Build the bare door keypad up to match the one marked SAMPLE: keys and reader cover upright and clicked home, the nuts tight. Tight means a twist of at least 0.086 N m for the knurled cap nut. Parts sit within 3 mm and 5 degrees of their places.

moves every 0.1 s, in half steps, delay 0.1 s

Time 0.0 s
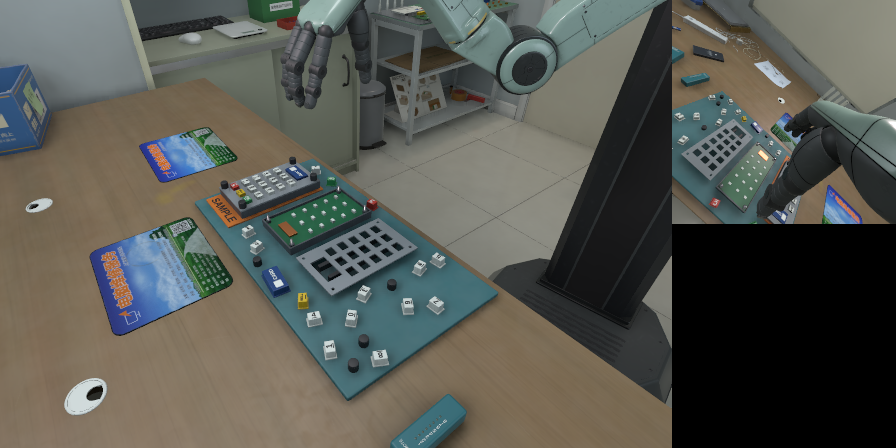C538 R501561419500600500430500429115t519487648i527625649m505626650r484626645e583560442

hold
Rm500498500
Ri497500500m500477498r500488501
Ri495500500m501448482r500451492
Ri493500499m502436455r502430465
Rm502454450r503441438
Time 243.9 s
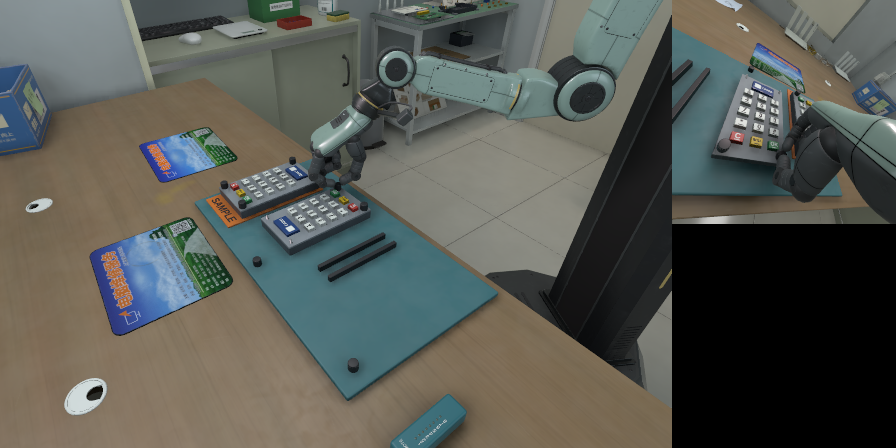C538 R499621436500600500402500482001t522541629i524569631m508553576r487551568e612573441

R502502501501554503500
R503502499500552500500
R503502499500554500500
R503502499500556500500
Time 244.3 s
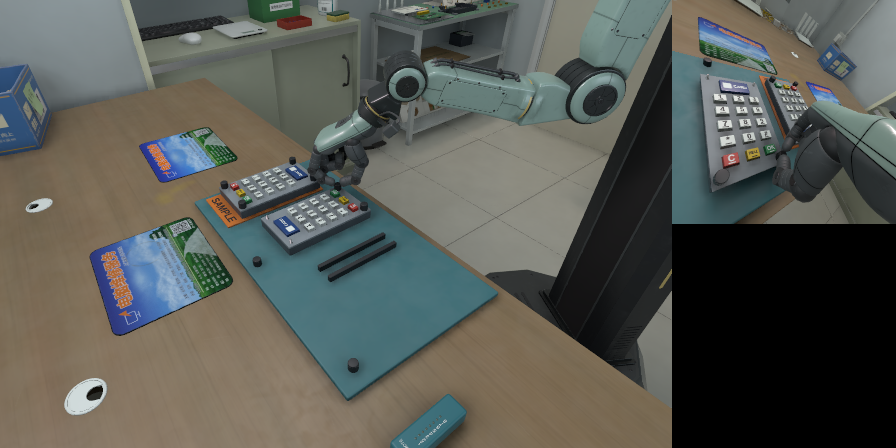C538 R499621436500600500403500524001t522541629i524569631m508554576r486551567e615573439

R503502499501558498500
R501502498501562498500
R501502498500566500500
R501502498500568500500
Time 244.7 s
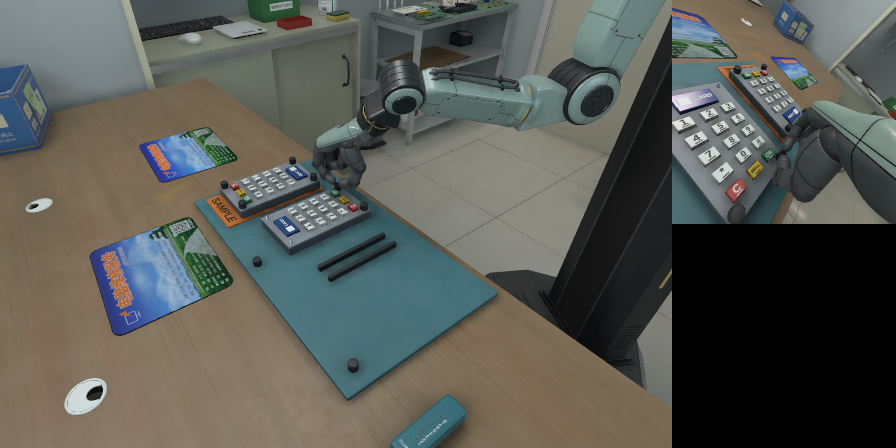C538 R500621436499600500424500565001t522541629i524569631m508554576r486551567e611572437

R501502498501572498500
R501502498501578498500
R501502498499578497500
R499502497499566497500
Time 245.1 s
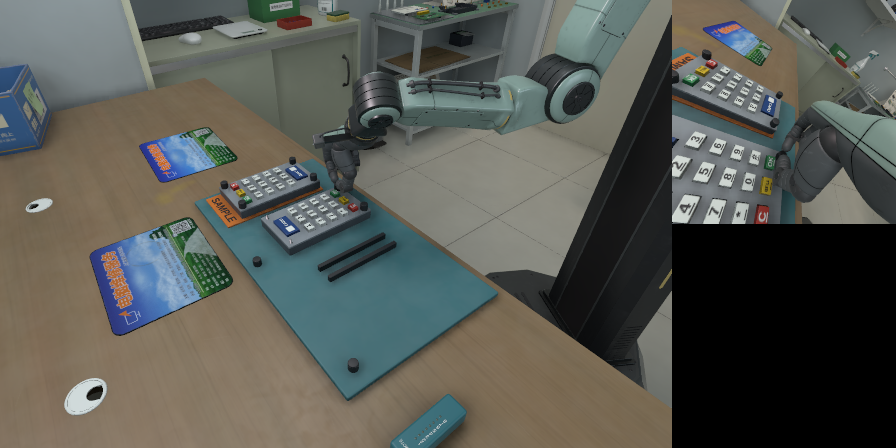C538 R500621436499600500472499596001t522541629i524569631m508554576r486551567e599569431

R499502497499552497500
R500502500499530497500
R500502500
hold
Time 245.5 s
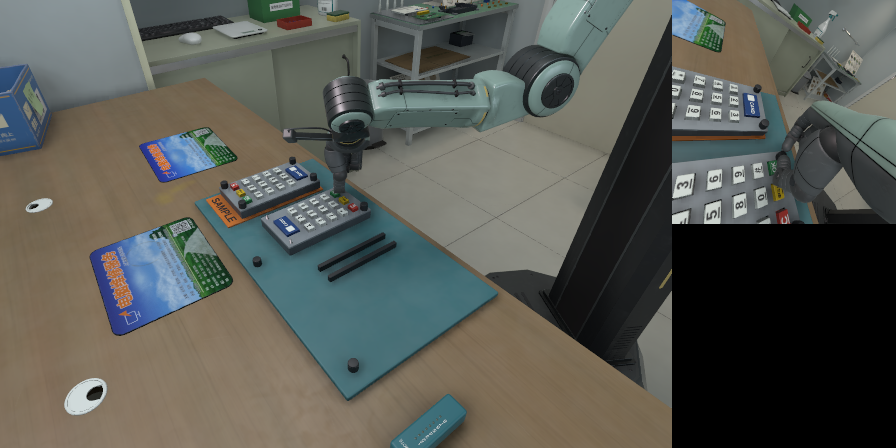C538 R500621436499600500504500600001t522541629i524569631m508554576r486551567e587564428

hold
R500502500500494500500t501504499i501497499
R500502500500484500500t499500500i500499500
R498502499500460500500t500499500i500501500
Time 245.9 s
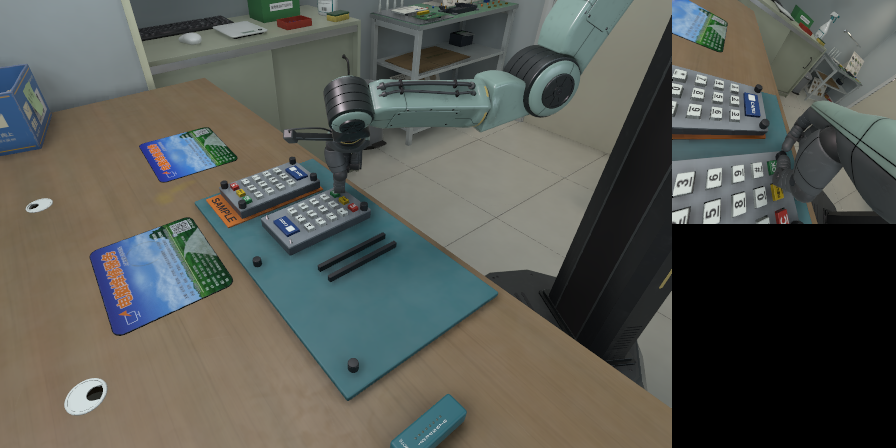C538 R500621436500600500500500600001t522541629i524569631m508554576r486551567e587564428

R497502501500434500500
R500502500500424500500t500498500i500502500
R502500501500422500500t500498500
R499500502499426502500t500498500i500502500
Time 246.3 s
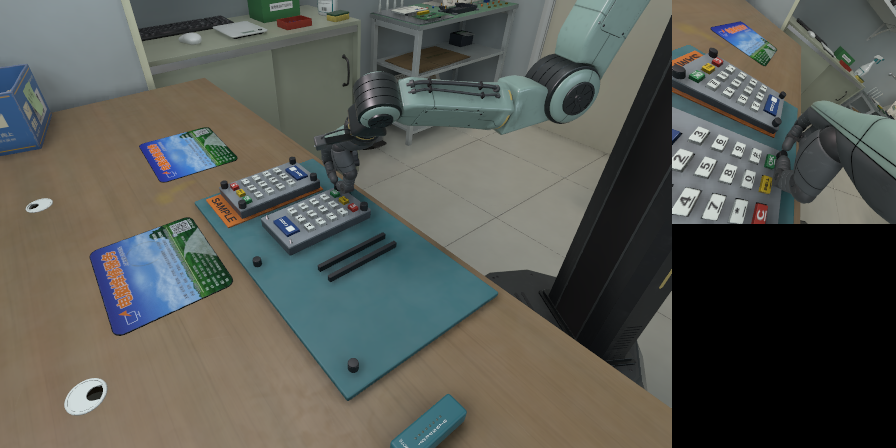C538 R500621436501600500454500589003t522540629i524571631m508554576r486551567e599569432

R499500502499430502500t500499500
R499500502499432502500
R497500501499436502500t500501500i499501500m500499506r500498505
R497498501501442503500m500498509r500497508
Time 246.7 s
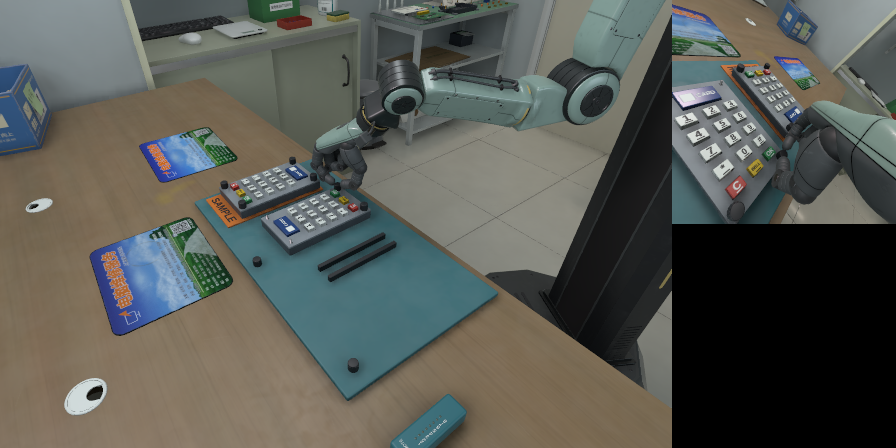C538 R500621436501600500415501553005t522538629i524572631m508553576r486551567e611572437

R497498501499444502500i500501500m500498509r500498509
R500498500499446502500m500500507r500499507
R497498501499448502500m499501505
R497500501499448502500t501500500r500500502
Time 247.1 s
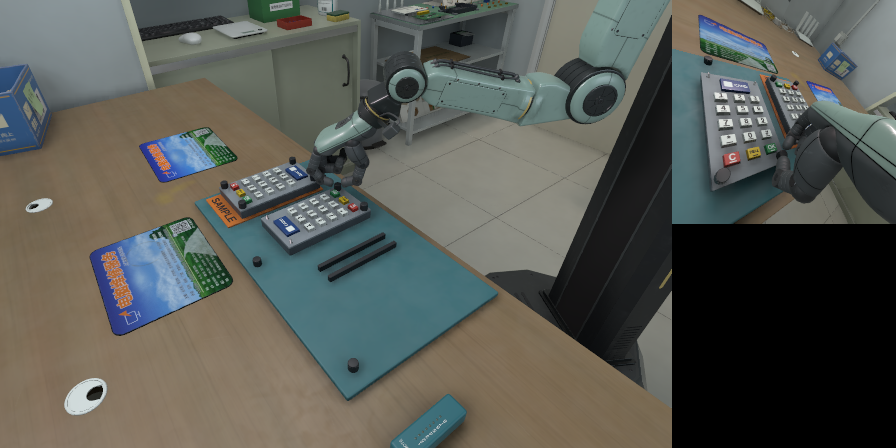C538 R500621436500600501401500514004t522539629i524573631m508552587r487548578e615573439

R497500501499448502500r500500501
R500500500500448500500r500500501
R498498499498448499500
R498498499498444499500
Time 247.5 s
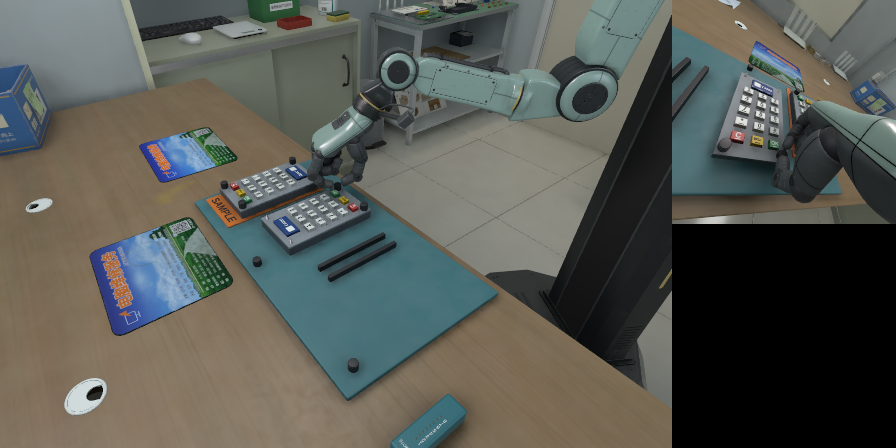C538 R499621436500600501404500474004t522539629i524573631m507552589r487548579e613573441

R500500500500440500500
R497500501499438502500
R497500501497436501500
R498500499498430499500
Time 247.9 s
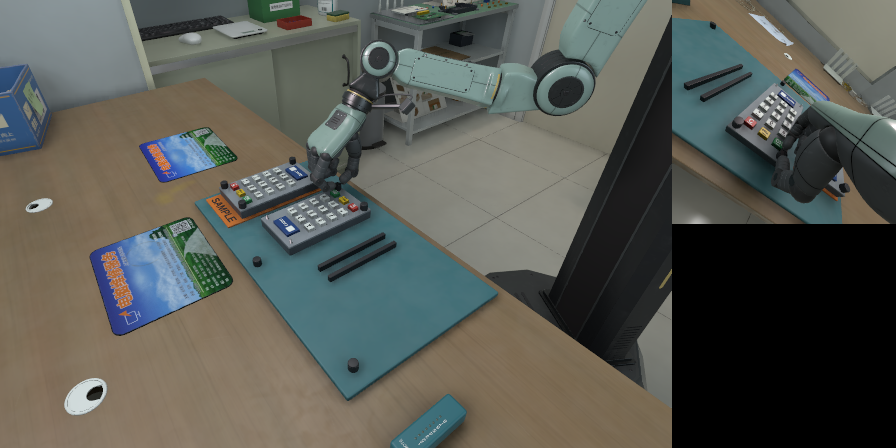C538 R499621436498600500426499433004t523539629i524573631m507552589r487548580e605571444

R498500499498426499500
R498500499498422499500
R501500498499420497500
R499498497499420497500
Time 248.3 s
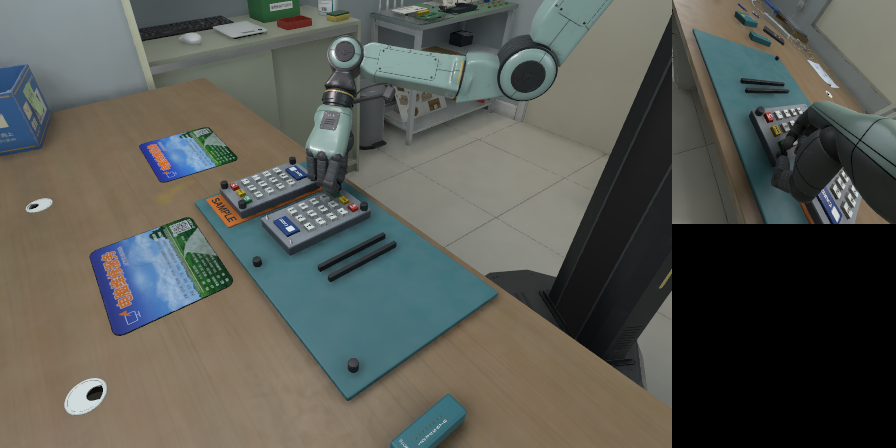C538 R499621436498600499474498403004t523539629i524573631m507552589r487548580e589565449

R499498497501418498500
R501498498502418497500
R501498498502422497500
R501498498501434498500
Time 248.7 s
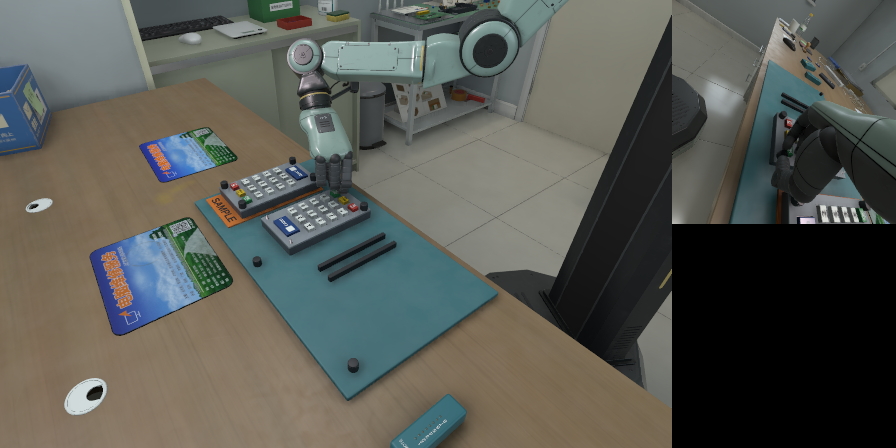C538 R499621435500600498536498407004t523539629i524573631m507552589r487548580e569554450

R502498497501450498500
R501498498501472498500
hold
hold
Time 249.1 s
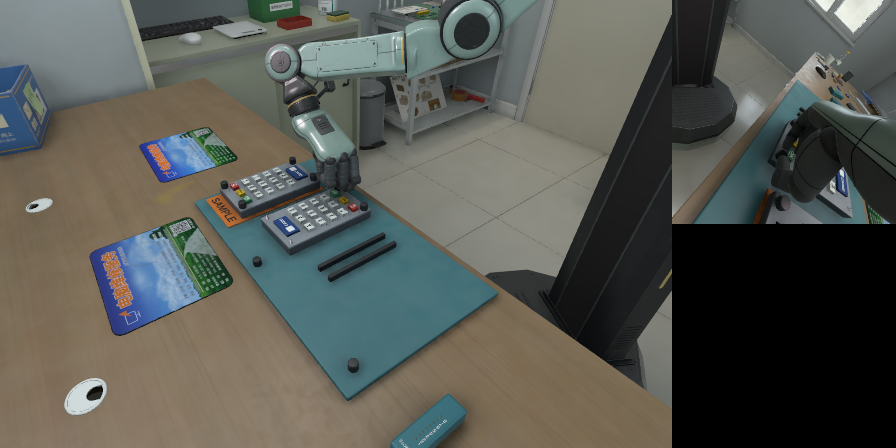C538 R499621435501600498563498422004t523539629i524573631m507552589r487548580e558545448

hold
R500500500503504499500t500503500i500496500
R500500500503512499500t500505500i501495500
R500500500500540500500i501495500
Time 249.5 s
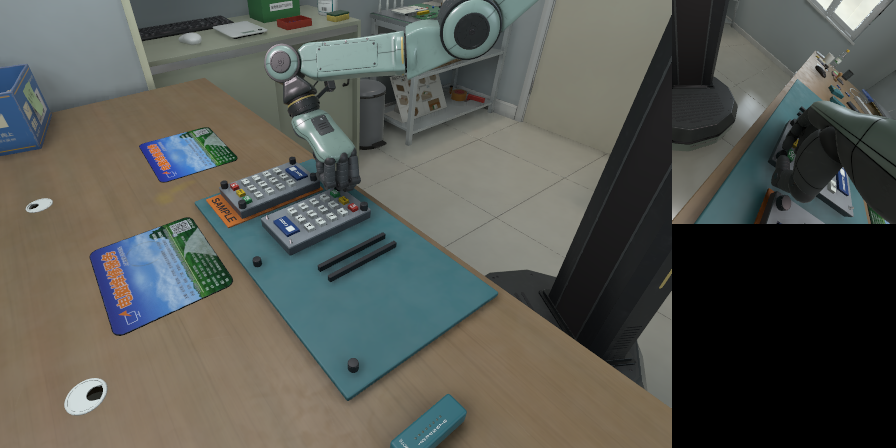C538 R499621435501600499561499421002t523541629i524572631m507552589r487548580e558545448

R501502503499568502500t500499500i500499500
R502502504499580502500t500502498i500496498m500500499r500500499
R501502503500584500500t501502498m500500498r500500498
R499502502500584500500t501504499i501495498m501500497r500500497
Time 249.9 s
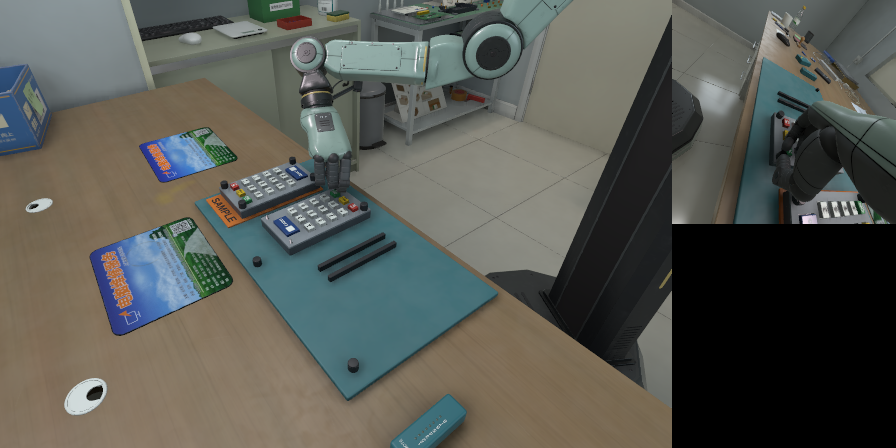C538 R499621435500600499514499401000t522542628i524570631m507552589r487548579e571555450

R499502502499584502500t501504498m500500497r500501497
R501502503499584502500t500505498i501495498m500500497r500501497
R501504503499582502500t500506497i500494497m500500497
R501504503502578501500t501507497i501494497r500500498
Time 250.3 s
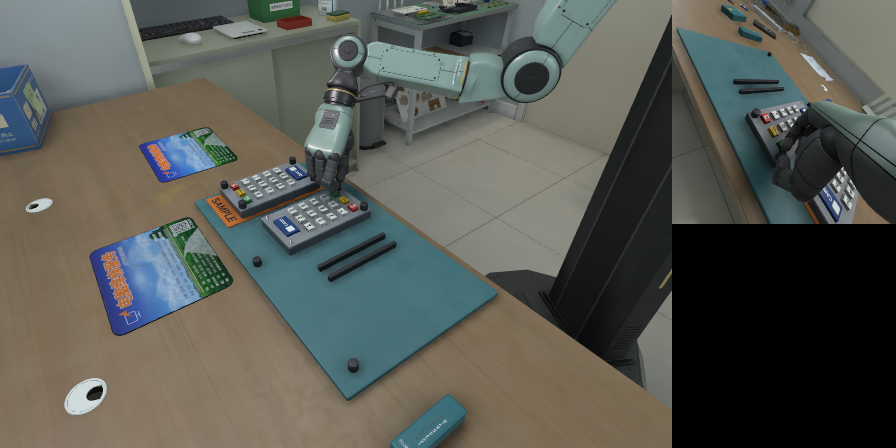C538 R499621436500600499452499412000t522542629i525569631m508552585r487549575e590566448

R501502503503574499500i501493497m500500498r500500498
R502502501502568501500
R502502501502564501500t501508496i501492496m500500498r500501498
R502502501500562500500
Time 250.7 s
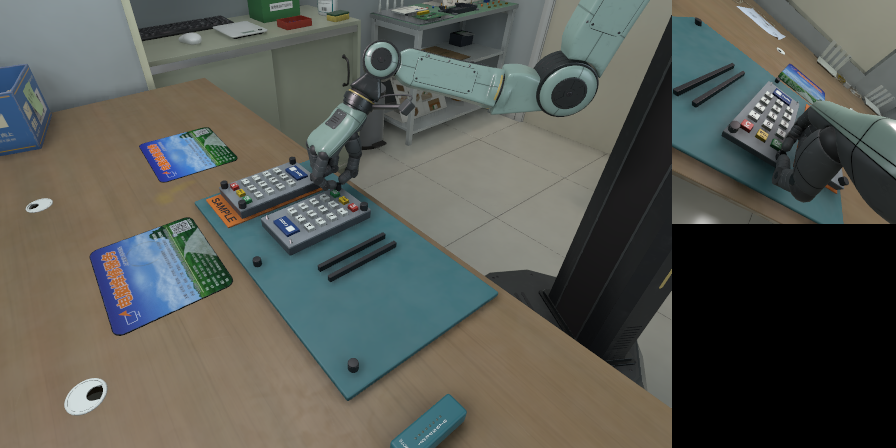C538 R499621436500600500413500450000t522542629i524569631m508552582r487549573e606571443

R502502501500558500500t501510495i502491495
R502502501502556501500
R502502501502554501500t501511495i502490495m500501498r500500499
R502502501502552501500
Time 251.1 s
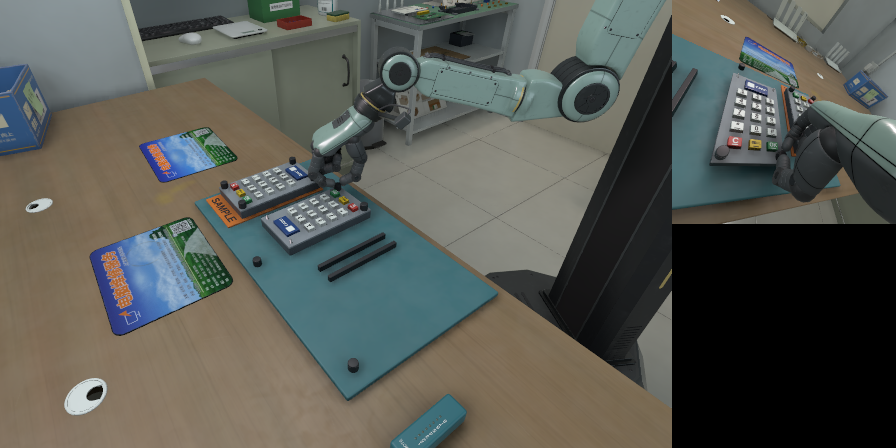C538 R499621436500600500400500493000t522542629i525569631m508552581r487550572e614573440

R502502501500552500500t502512494i502489494r500500498
R502504501500554500500
R502504501500554500500t502513493i502488493m500500498r500501498
R503502499500556500500
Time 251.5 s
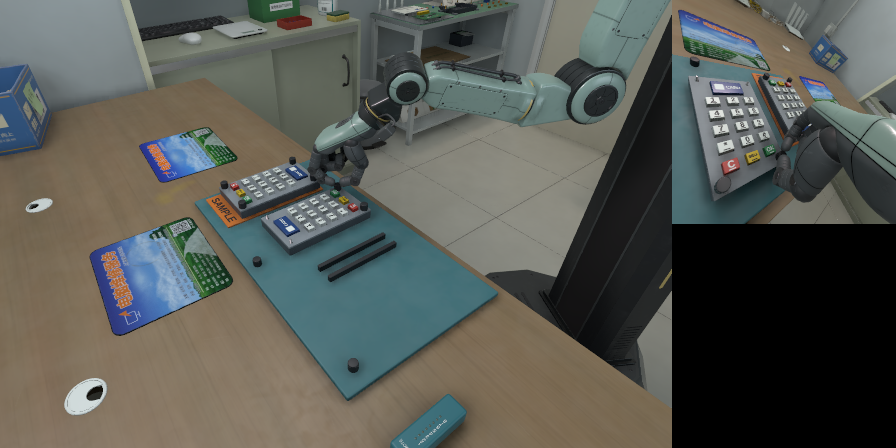C538 R500621436500600500406500533001t522542629i526569631m508553579r487550570e615573439

R503502499501560498500t503515493i502487493
R503502499501566498500
R501502498500570500500t504515492i501486492m500501499r500500499
R501504498500572500500
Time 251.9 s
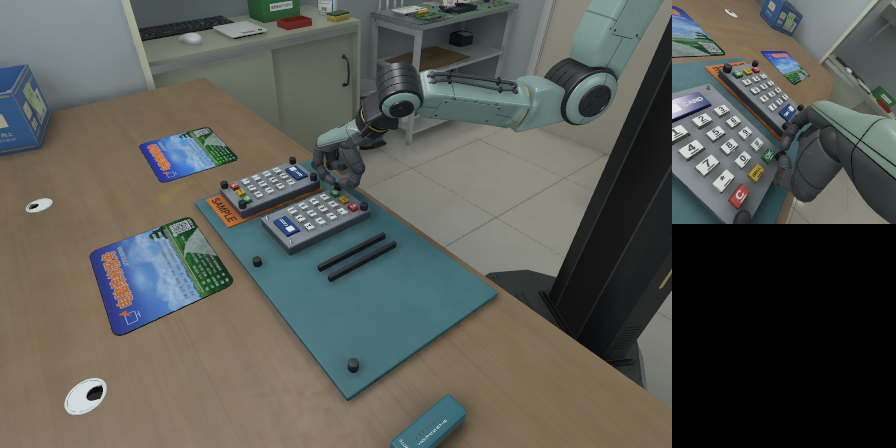C538 R500621436499600500432499573000t520542629i528569631m508553577r487551569e609572436

R501504498499572497500
R501502498499564497500
R501502498501552498500
R500502500501530498500
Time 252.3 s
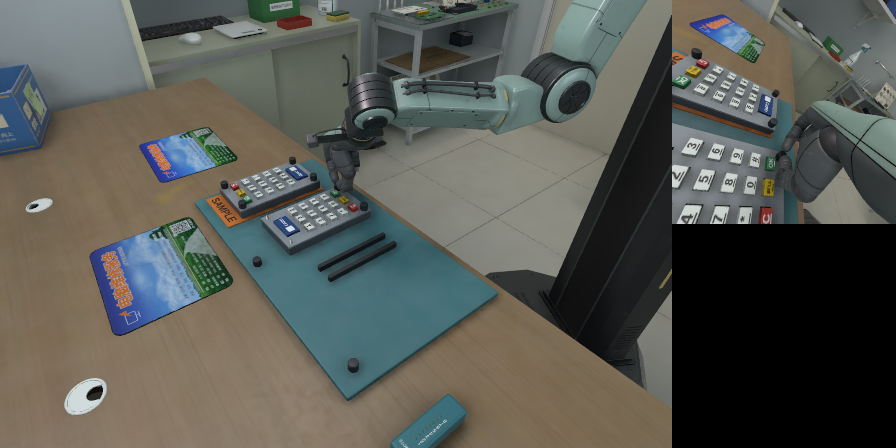C538 R500621436499600501476499597001t519542629i524569631m508554577r487551568e596568431

R498502499
hold
Rt507516492i503487493m500500499r500501499
R498502499498500499500
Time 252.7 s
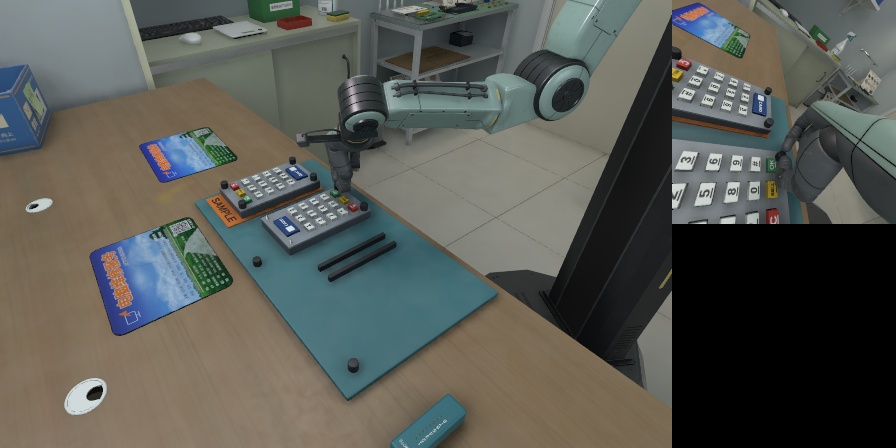C538 R500621436500600501484499599001t519542629i525568631m508554577r487551568e592567429

R498502499498504499500
R494504499500508500500
R494504499500516500500
R495504497497522501500
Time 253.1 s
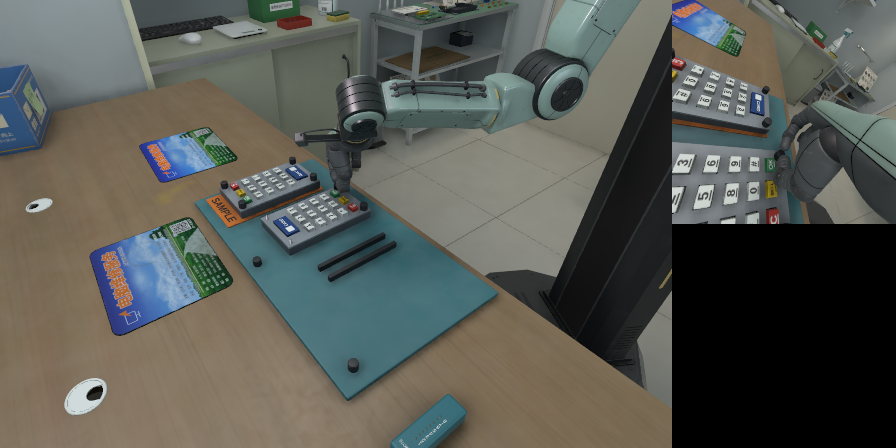C538 R501621436500600501489499599000t521542629i528568631m508554576r486552567e592566429

R494504499498520499500
R496502500500516500500
hold
Rt507516491i499487492
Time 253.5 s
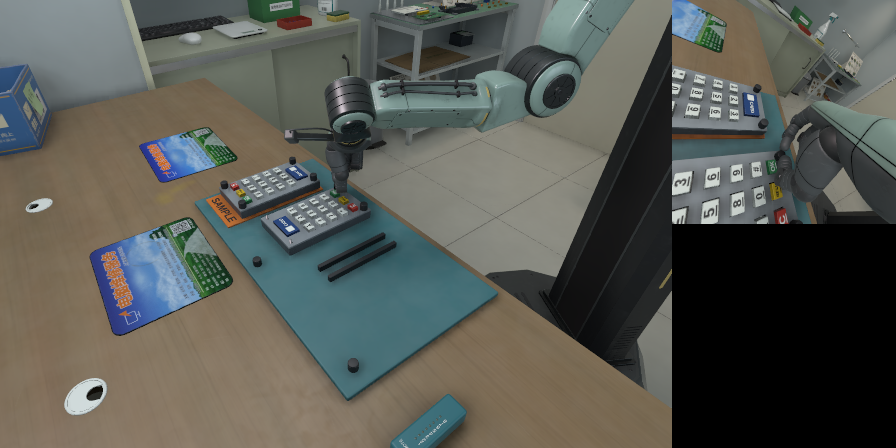C538 R501621436499600501503499600000t519542629i528568631m508554576r486552567e587564428

hold
hold
Rt506512494i502490495
Rt502504498i501497498
R498502499498502499500t500499500i501500500
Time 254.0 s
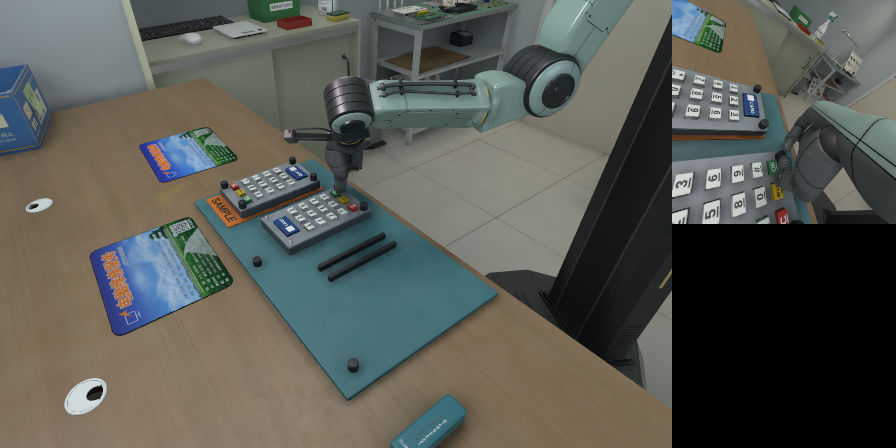C538 R501621436499600501503499600000t519542629i524569631m508554576r486552567e587564428

Ri501501500
Rt500498500i500501500
R498500499t500498500i500502500
Rt500496500i500504500
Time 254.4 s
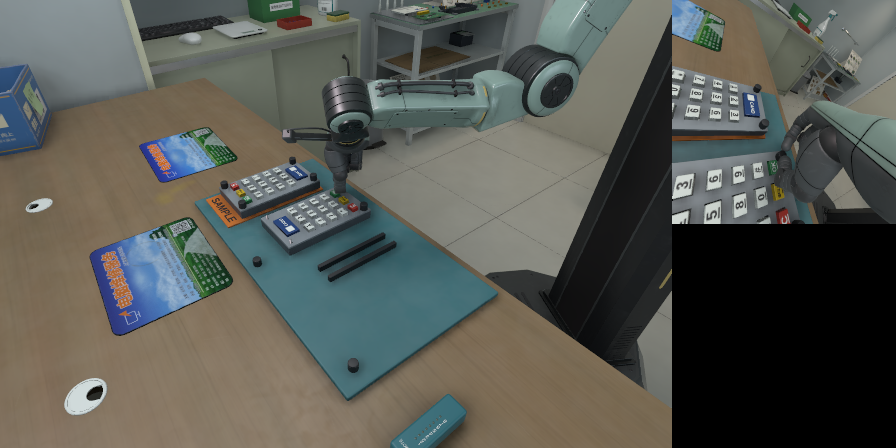C538 R500621436500600500504500600002t519541629i525569631m508554576r486552567e587564428

Rt501496500i499506500m500499504r500498503
Rt502498500i499504500m500498508r500497507
Rt502500500m500498509r500497508
Rm500499508r500498508
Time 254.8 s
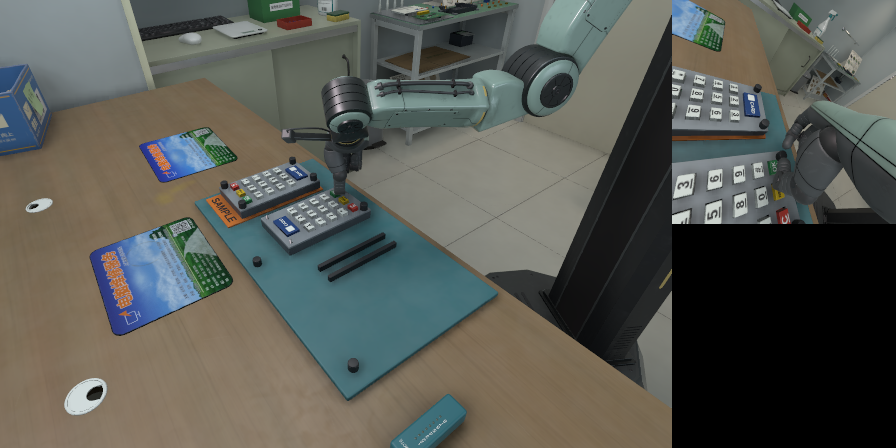C538 R500621436500600500504500600008t520537629i524575631m508553580r487550570e586564428

R500498500m500500506
R500496500t501500500r500500504
R500490500
R501486498500498500500
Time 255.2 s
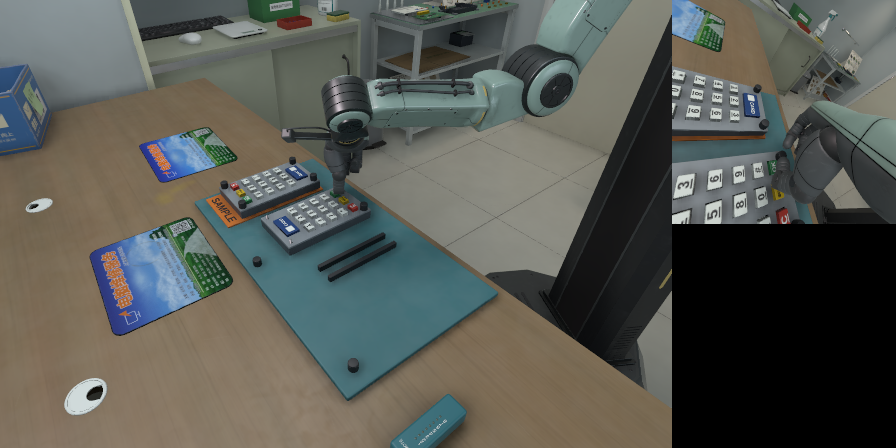C538 R500621436500600500504500600007t522538629i524575631m508552589r487548578e586564428

R500486488500492500500
R502490471500480500500m500500501
R505494432500456500500
R505496397500434500500
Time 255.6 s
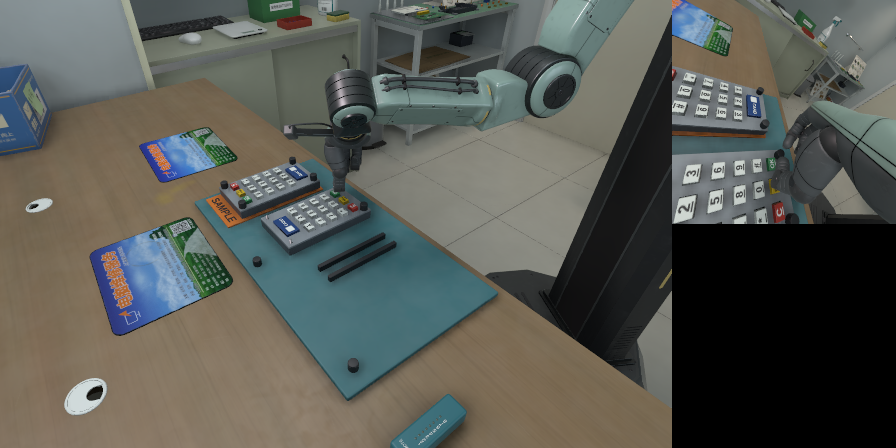C538 R500618433500600500496500600007t522538629i524575631m508552589r487548580e588565427

R505498378500422500500
R506500372500418500500
R508500370500418500500
R508500370497416501500
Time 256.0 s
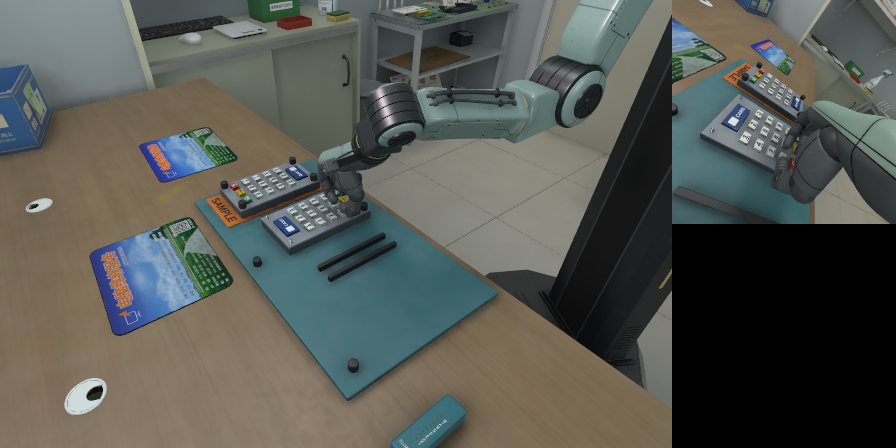C538 R501617408500600501444499583007t522538629i524575631m508552590r487548580e598568423

R506502372497416501500
R506500372497418501500
R506500372496416500500
R506502372496418500500
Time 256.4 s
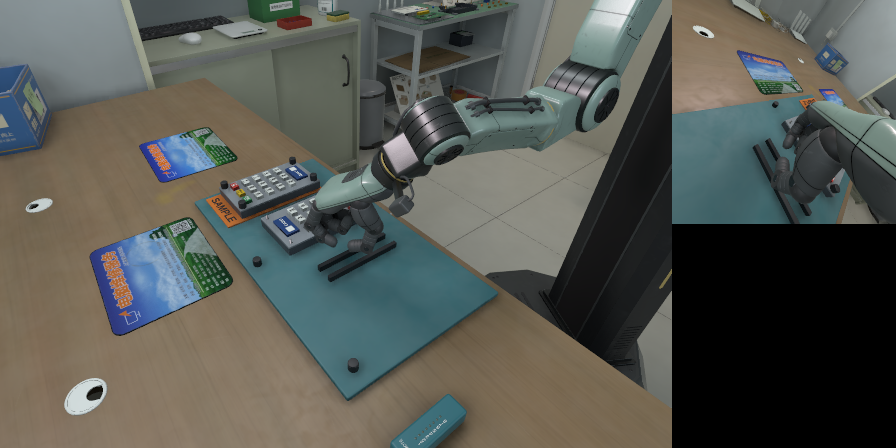C538 R502617379500600502405499533007t522538629i524575631m508552590r487548580e602569421

R504500376497420501500
R504500380497422501500
R505502386496426500500
R505506397496432500500
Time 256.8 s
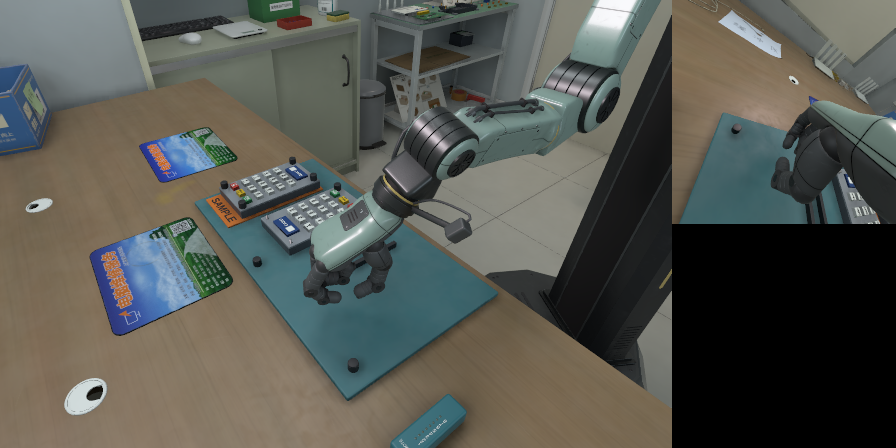C538 R503618351500600502404500472007t522538629i524575631m508552590r487548580e599566416

R502516421496448500500
R501526446497466498500
R501526472498482499500
R500518493497494501500
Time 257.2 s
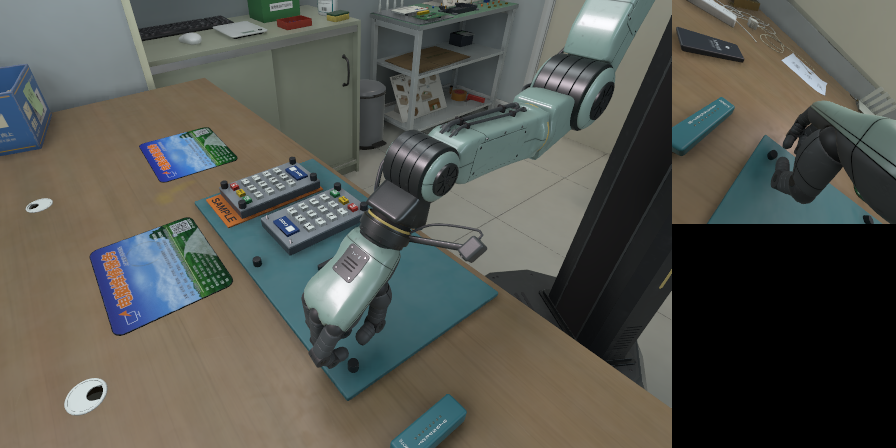C538 R504621333500600502423501436007t522538629i524575631m508552590r487548580e591562409

R499510502
R499504502
hold
R500502500
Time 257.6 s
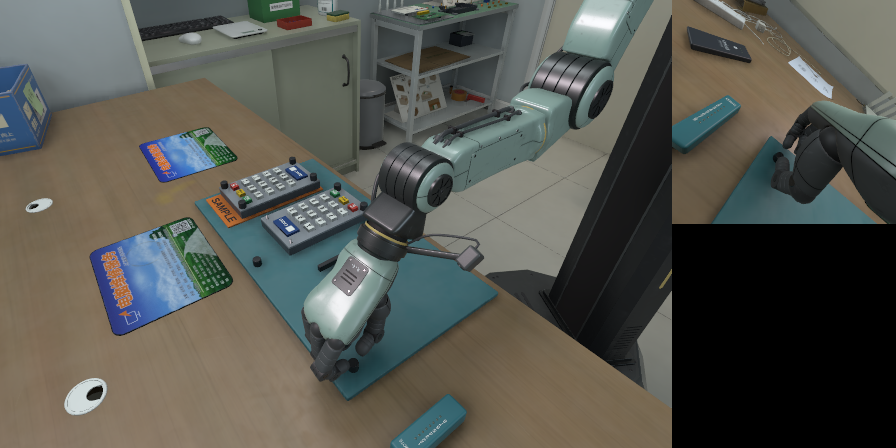C538 R504624332500600501425500434007t522538629i524575631m508552590r487548580e591561409

hold
hold
hold
hold
Re500506500
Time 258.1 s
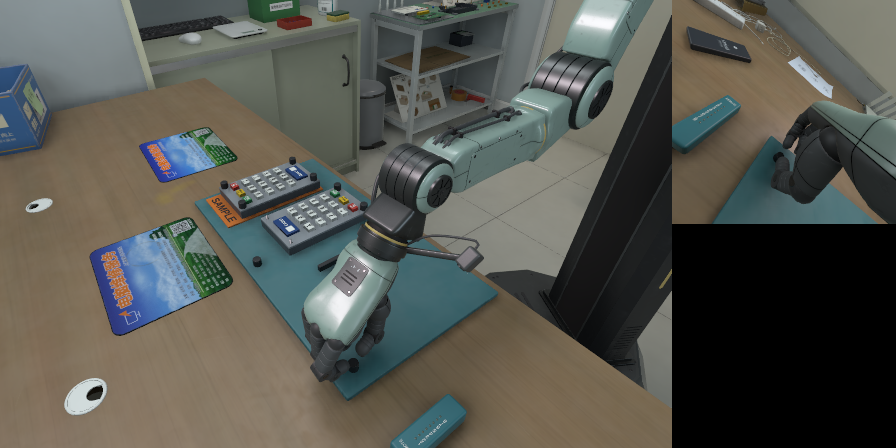C538 R504624332500600501425500434007t522538629i524575631m508552590r487548580e591561409

R500498500e502514501
Re502518501
Re500522500
Re500526500
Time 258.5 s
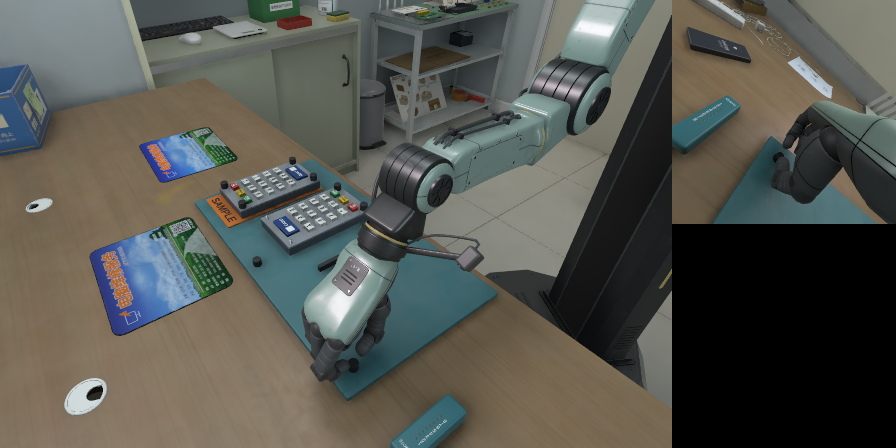C538 R504624332500600500425500434007t522538629i524575631m508552590r487548580e591564409

Re500530500
Re498534499
R500498500e498536499
Re497536498
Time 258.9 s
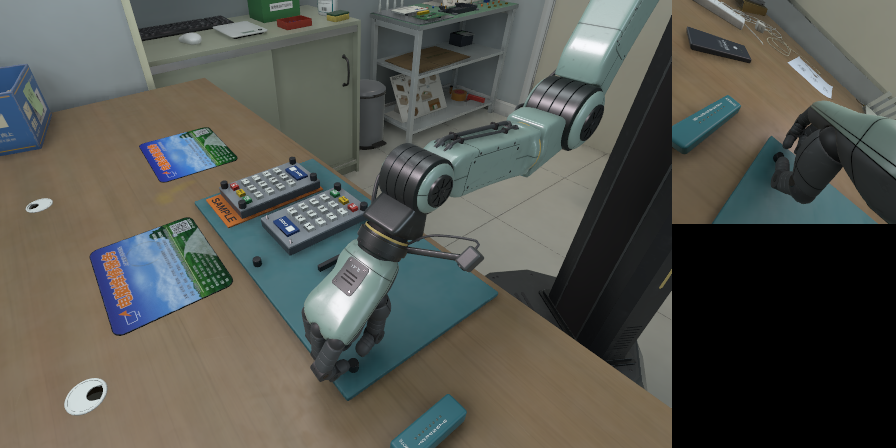C538 R504624332500600500425500434007t522538629i524575631m508552590r487548580e591571409

Re495536497
Re495536497
Re495536497
Re493536496
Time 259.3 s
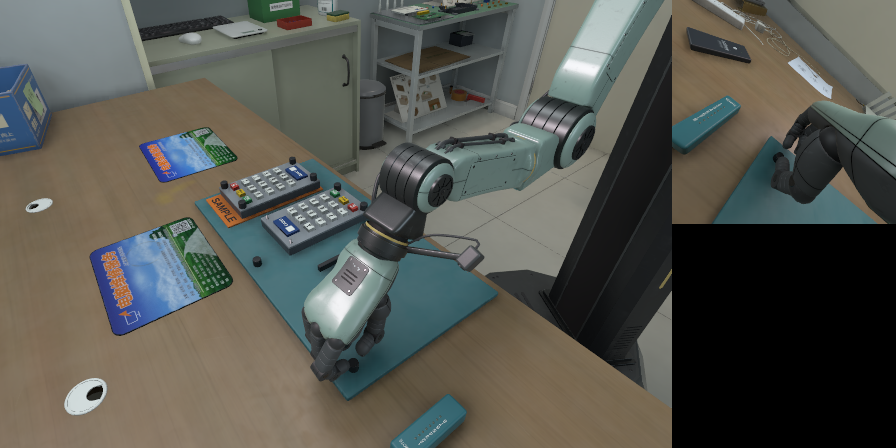C538 R504624332500600500425500434007t522538629i524575631m508552590r487548580e590579409

Re493536496
Re492536495
R500500500e492534495
Re492530495
